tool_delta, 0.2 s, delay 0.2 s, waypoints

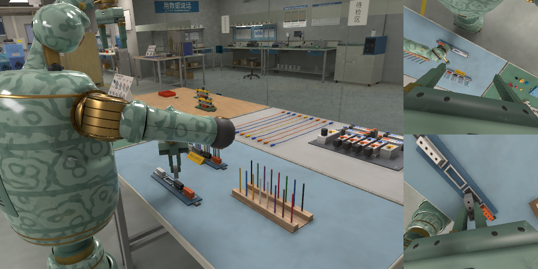R -130 506 1030, 0 100 0, 99 0 14, 16. L -318 36 1103, 0 100 0, -75 0 66, 110. Base. Camera 1405, -2 34 94, 100 6 0

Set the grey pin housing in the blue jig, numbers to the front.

R542482501500501467485 L500500500500500500500 B500501499
